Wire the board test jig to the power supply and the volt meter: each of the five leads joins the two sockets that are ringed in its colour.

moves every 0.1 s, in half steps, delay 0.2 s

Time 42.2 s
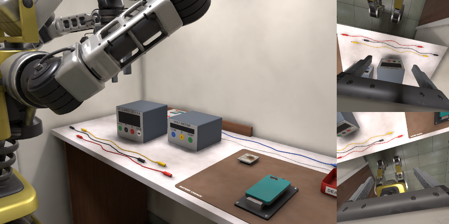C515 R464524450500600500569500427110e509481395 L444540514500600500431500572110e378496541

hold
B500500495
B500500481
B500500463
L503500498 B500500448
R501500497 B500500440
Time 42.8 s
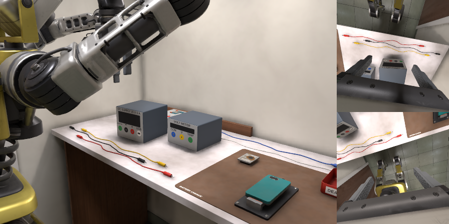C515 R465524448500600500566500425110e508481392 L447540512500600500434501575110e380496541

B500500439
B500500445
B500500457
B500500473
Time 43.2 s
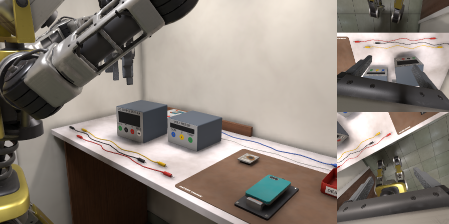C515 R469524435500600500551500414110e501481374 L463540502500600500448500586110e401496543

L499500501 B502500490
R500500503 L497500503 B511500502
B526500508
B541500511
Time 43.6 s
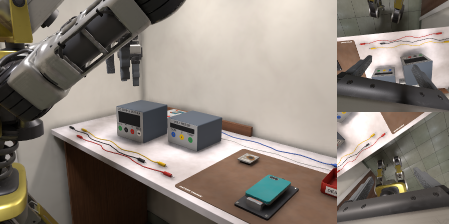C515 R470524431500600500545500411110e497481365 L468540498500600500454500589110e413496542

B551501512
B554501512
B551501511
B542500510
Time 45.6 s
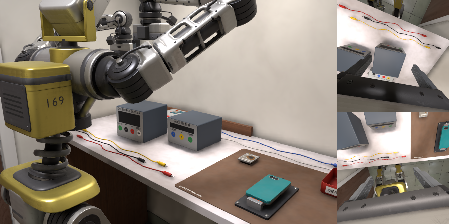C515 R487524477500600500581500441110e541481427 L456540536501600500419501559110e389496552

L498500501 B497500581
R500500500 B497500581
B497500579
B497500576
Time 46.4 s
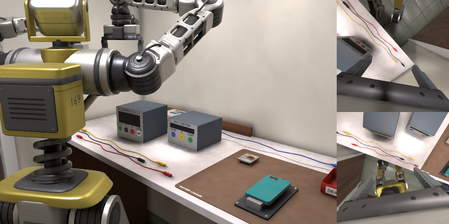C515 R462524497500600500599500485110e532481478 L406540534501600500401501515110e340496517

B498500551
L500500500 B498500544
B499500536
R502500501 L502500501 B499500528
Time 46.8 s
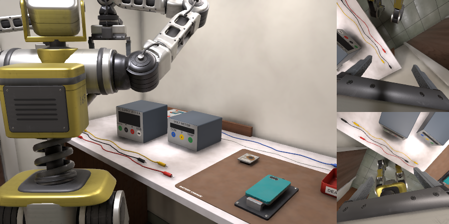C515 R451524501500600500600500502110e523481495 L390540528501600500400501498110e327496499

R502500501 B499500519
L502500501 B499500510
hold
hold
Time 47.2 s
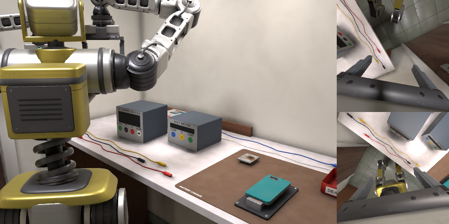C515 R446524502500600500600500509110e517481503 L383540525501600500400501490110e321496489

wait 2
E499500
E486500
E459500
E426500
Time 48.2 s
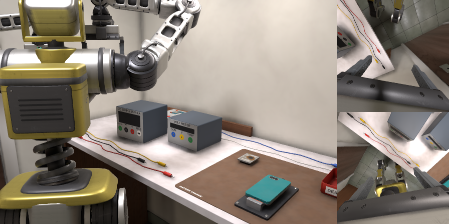C515 R446524502500600500600500509110e517481503 L383540525500600500400500490110e321496489

E379500
E407500
E443500
hold
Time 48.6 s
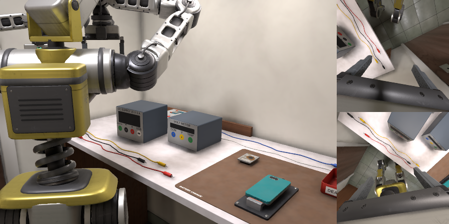C515 R446524502500600500600500509110e517481503 L383540525500600500400500490110e321496489

hold
hold
hold
hold
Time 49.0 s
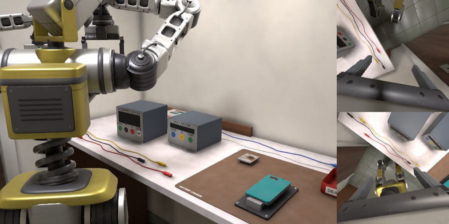C515 R446524502500600500600500509110e517481503 L383540525500600500400500490110e321496489

hold
R519506507501516502460
R538512515501534502460
R555518522501550502460
R561520527503560503460
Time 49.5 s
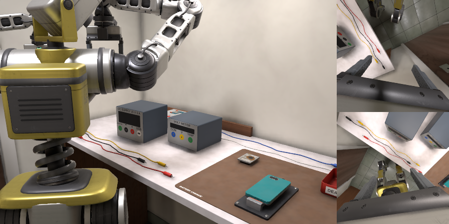C515 R449525503499600501600501501077e519482502 L383540525501600500401501490110e321496489

R563520526502566506473e561526457
R562520524501570504500
R559520521501570504500
R556520521501570504500
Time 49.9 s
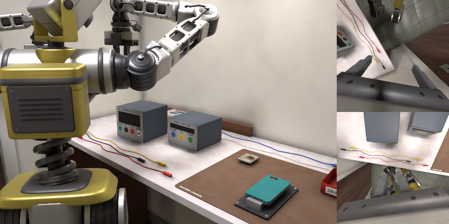C515 R462529508497600502590504456025e532487495 L383540525500600500400500490110e321496489

R554520518499570506500
R551520515501570507500e538534461
R550520513501570507500e534532459
R548520515499570506500e532534463
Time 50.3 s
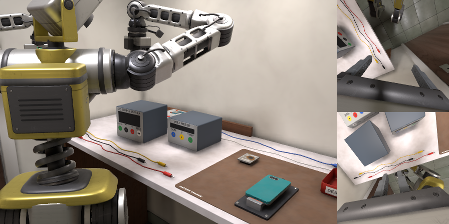C515 R474534513494600505554507416025e542495487 L383540525501600500401501490110e321496489

R548520515498570507500e528534464
R547520513498570510500
R547520510498570510500
R547520510496570508500
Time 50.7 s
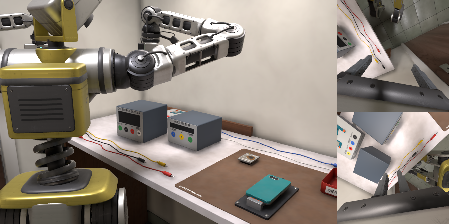C515 R485538516492599508503508400025e549503479 L383540525501600500401501490110e321496489

R545520510496570508500
R545520510496570508500
R545518510496570511500
R545518510496570511500
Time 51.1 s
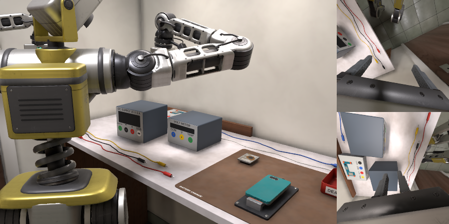C515 R495543518489599510451504413025e554512471 L383540525500600500400500490110e321496489

R545520510495568512500
R543520508495568512500
R543518508493570511500
R545518510492570512500
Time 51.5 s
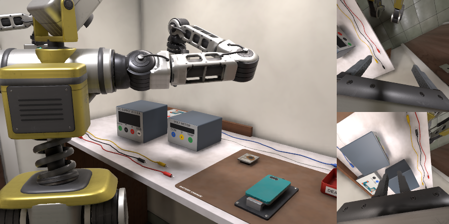C515 R505547520486598513414494450025e556520464 L383540525500600500401500490110e321496489

R545520510493568514500
R543520508493568514500e500532474
R543520508493568514500
R545520510491568515500
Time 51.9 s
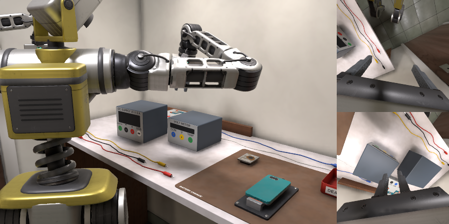C515 R515551522484597515401484500025e557526457 L383540525500600500401500490110e321496489

R546522509491568515500
R548520507491568515500
R548520507490568516500e498518481
R546522509490568516500e497518487
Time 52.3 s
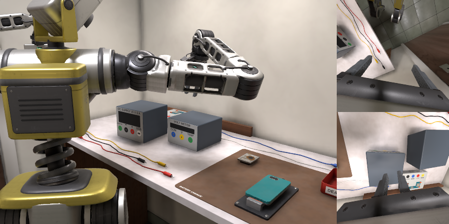C515 R525556524481597518418474550025e557532452 L383540525500600500401500490110e321496489

R548522507490568516500e497514487
R549522506488568517500e497512487
R550524508488566517500e497512490
R552524509488566517500
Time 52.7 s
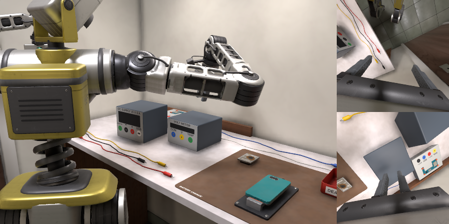C515 R535561525479596521458472586025e556535448 L383540525500600500401500490110e321496489

R553526508487566519500
R556526505487566519500
R559530506487566519500
R562532506487566519500e499506498
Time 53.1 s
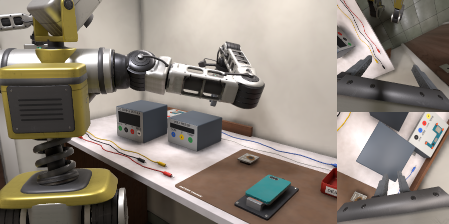C515 R547566527476594523509479597025e556537446 L383540525500600500400500490110e321496489

R567536502485566520500e498506501
R568542498485562520500e500502503
R558562498490544513500
R545580504495524507500
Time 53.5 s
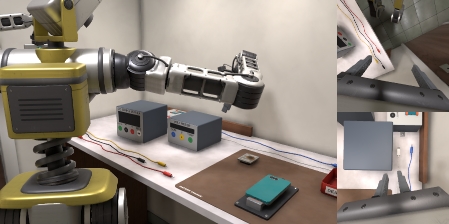C515 R561574528474593525558494582025e555537446 L383540525500600500400500490110e321496489

R521580513
R502570522
R495554522e505474525
R493538516e504474520
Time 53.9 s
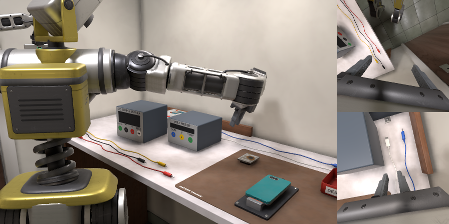C515 R569590530473593526570501571025e556535448 L383540525500600500401500490110e321496489

R494520508
hold
hold
hold
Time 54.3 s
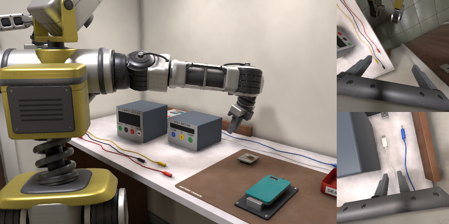C515 R568597533473593526570500571025e557531452 L383540525500600500400500490110e321496489

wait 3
R501516502
R501530502e501488514
R501536502e501482517
R500534500e501484517
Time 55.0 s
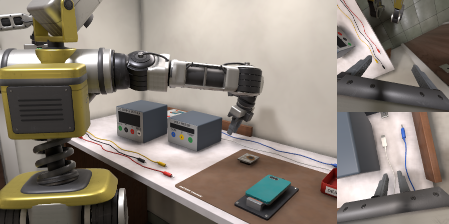C515 R568599533473593526570500571025e557531453 L383540525500600500400500490110e321496489

R500526500e500490513
R500518500500502500500e500494510
R500510500
R500504500
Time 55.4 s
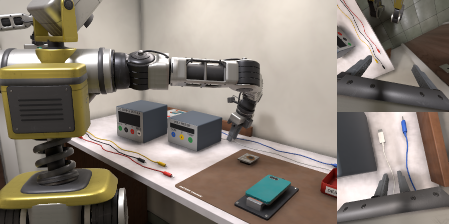C515 R568606533473593526570500571025e557528457 L383540525500600500400500490110e321496489

hold
R500502500500500500475
hold
hold
hold
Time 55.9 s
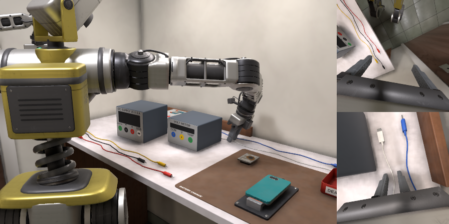C515 R568606533473593526571500571023e557527457 L383540525500600500400500490110e321496489

hold
hold
R506498492
R516494484
R524490475
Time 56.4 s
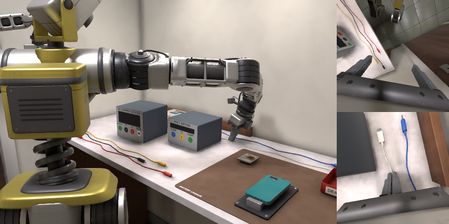C515 R568606533473593526571500571001e557527457 L383540525500600500401500490110e321496489

R530492467e502496477
R536496462e502494483
R539500460
R538500461
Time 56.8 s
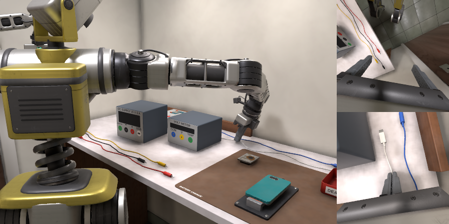C515 R574605527474593526571500571001e557528453 L383540525500600500401500490110e321496489

R535500461
R532502466
R528502471
R522502477
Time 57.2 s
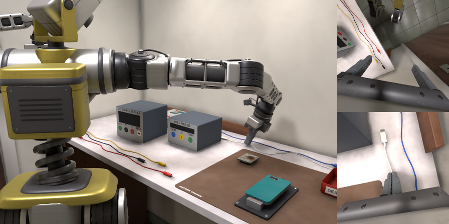C515 R582605518473593527571500571001e557528449 L383540525500600500401500490110e321496489

R516502482
R510502490
hold
hold
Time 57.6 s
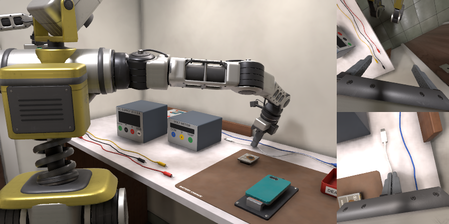C515 R586605513473593527571500571001e557528448 L383540525500600500400500490110e321496489

hold
R500500500500500500524
hold
hold
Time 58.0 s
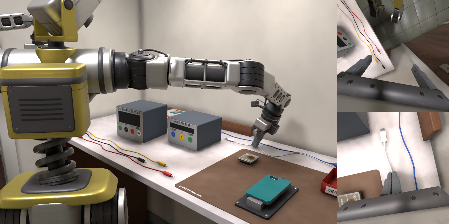C515 R586605513473593526571500571001e557528448 L383540525500600500400500490110e321496489

hold
R498496501
R494482505
R489466512500502500500
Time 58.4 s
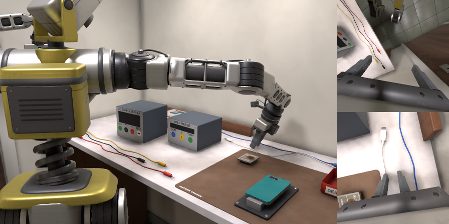C515 R586605513473593526571500571025e557528448 L383540525500600500400500490110e321496489

R473454527500504500500
R456454541500504500500
R444462552500506500500
R439474555500506500500
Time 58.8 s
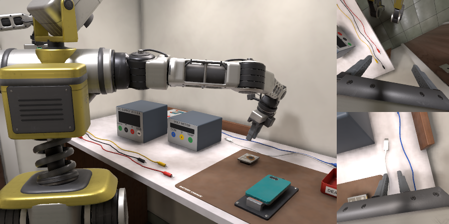C515 R582597518474593527572500570025e557527446 L383540525500600500401500490110e321496489

R445490553500506500500e501502520
R455506543
R472520526501502502500
R488526510
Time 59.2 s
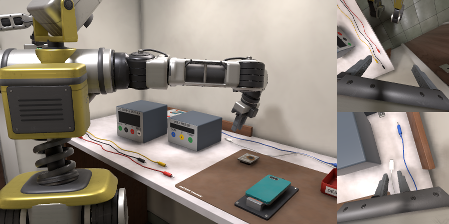C515 R570593529475593528575500566025e557526448 L383540525500600500401500490110e321496489

R495518504
hold
hold
hold
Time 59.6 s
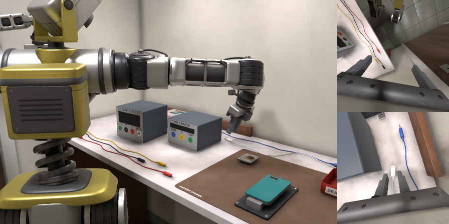C515 R567597532475593528575500566025e557526451 L383540525500600500400500490110e321496489

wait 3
R500508500500506500500
R497516500500514500500
R497520500500520500500
R498520501500522500500
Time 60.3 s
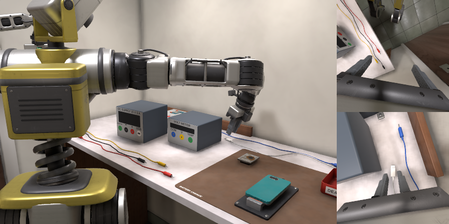C515 R567598531476593529577500563025e557526450 L383540525500600500400500490110e321496489

R498522501500522500500
R500522500499518498500
R502522499
R500522500500502500500
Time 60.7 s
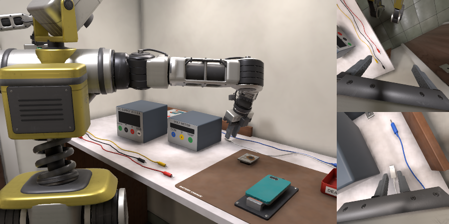C515 R566603532481593532587500550025e557526449 L383540525500600500401500490110e321496489

R501514502
hold
R500502500
R500502500500500500475
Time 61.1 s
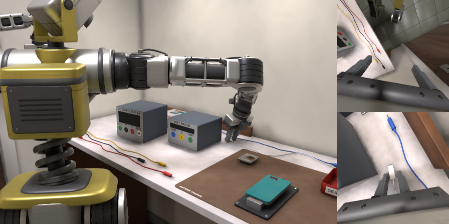C515 R566606532482593533588500548025e557526451 L383540525500600500400500490110e321496489

hold
hold
hold
hold
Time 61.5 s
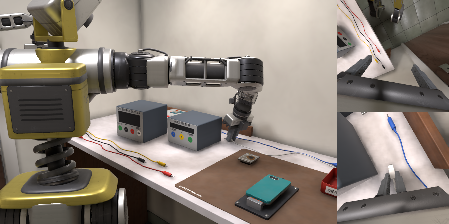C515 R566606532482593533588500548015e557526451 L383540525500600500400500490110e321496489

hold
R504480486 L526506507500486497460
R510454471500496497500 L553512514499468493460
R511434460498478488500e495506447 L568518516497454490460
R509424454496458480500e494504448 L577520517497444487460
R506422454497444474500e492502452 L581520519496438485460
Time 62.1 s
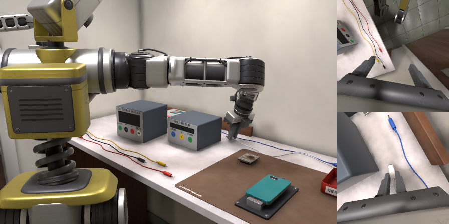C515 R567602529483593533587499549015e557526446 L389541526503600500402503479077e324495492

R501426457498438473500e493498464 L578518519492434484462
R493430464500434474500e493500470 L572518518490434482500
R482436468498432476500e495498478 L569518518489434483500
R465446480498432478500e496500485 L570516515487434485500
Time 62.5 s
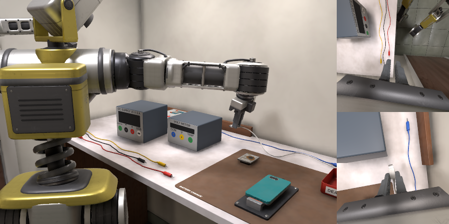C515 R569585519489596526561486578015e555526435 L406545530513599499423510437000e334495499

R453458490499432480500 L568516516484436484500
R443470500500432482500 L567514518483436483500
R437482505499432483500 L565516516482436484500
R437486508499432483500 L565514516479436484500
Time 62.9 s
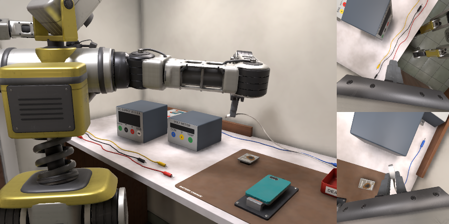C515 R562573514494598521511480597015e554526432 L421549534525597499463509407000e342495504

R437488508500432484500e504502517 L567514515476438484500e537502513
R438488507499432486500e505504522 L567516515474438485500
R440488508499432486500e506500523 L568518516474438485500
R441490510499432486500 L569520518472440485500
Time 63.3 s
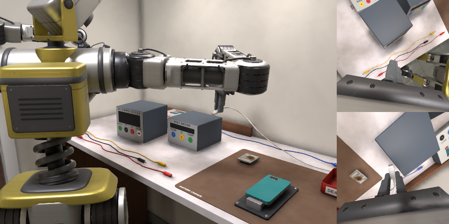C515 R548569515497598518459483589015e555525434 L436552537538593498511494401000e350496508

R440492508499430486500 L571520517469442484500
R441494507500430487500 L574522517469444484500
R441494507500432487500 L572526518467446486500
R442492509500432487500 L569530518470452489500
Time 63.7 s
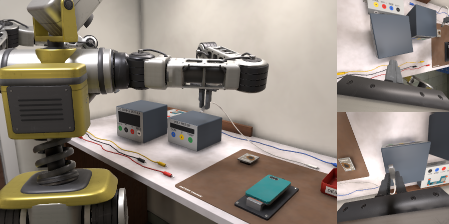C515 R535567517500599516418491556015e556524440 L451556541549587498551470419000e360499511

R442492509499432486500 L562532516475462489500
R441494507497432487500 L546534511484476493500
R440494508498430488500 L528534508492486496500
R441494507499430486500 L514530504
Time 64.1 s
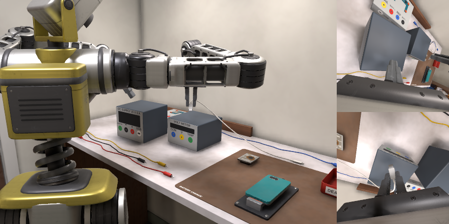C515 R522565519502599516400501507015e557523449 L466563545557582498571449451000e372505514

R441494507499432486500 L506526501
R440494508497432487500 L500522500
R440496506497432487500 L497520500
R439496504499432486500 L497524497
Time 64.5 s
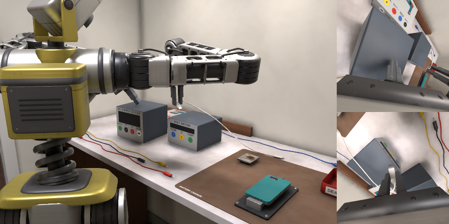C515 R509564520504599516411511455015e556522461 L470570546559581498573446457000e376509515

R438496507499432486500e479488569 L495534494e501508502
R438498510496432485500e472486575 L494536492
R437498508497432484500e469488575
R435500507496432483500e458486578
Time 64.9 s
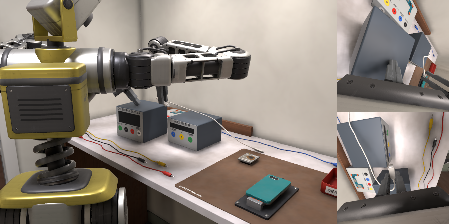C515 R495563521507598517447518417015e553521476 L470571546561580500572445457000e375510515

R434500505496432483500
R433500504496434483500
R430504503496434480500
R428510500496434477500
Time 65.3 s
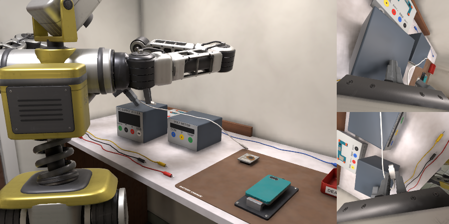C515 R481562522511598519499520402015e544518493 L470571546561579500571445457000e374510515

R428520495496434477500e419490572
R442542486495436475500e418482558
R461564481497440474500e430492545
R487584485498454478500
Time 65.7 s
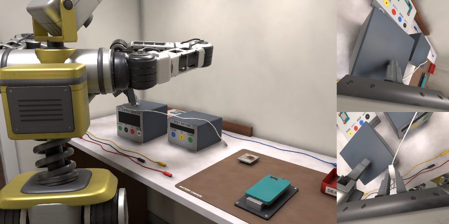C515 R465565521517596524550513414015e528515510 L470571546562579500571444457000e374510515

R508596491499470486500
R519590498499486493500
R523576502
R521558503
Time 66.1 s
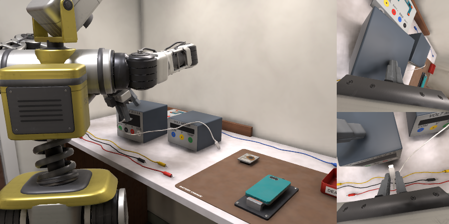C515 R461582518523593529578500437015e518519518 L470571546562579500571444457000e374510515

R515540503
R510520502
R504508502
hold
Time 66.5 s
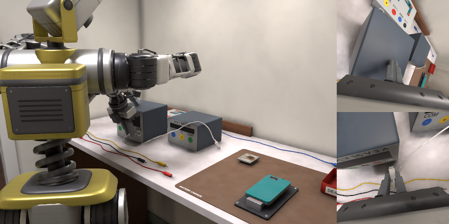C515 R465595518524593530579500438015e520527516 L470571546561579500571444457000e374510515

hold
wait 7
R501500504
hold
hold
